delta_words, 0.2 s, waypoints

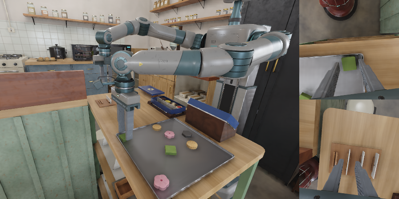R -248 232 856, 0 100 0, 86 0 52, 30. L -78 313 470, 0 100 0, -58 0 81, 50. Base. Camera 345, 2 35 94, 100 -5 0

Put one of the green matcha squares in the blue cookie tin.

R right 0 tipaway 0 L down 9 tipaway 0 B500500500
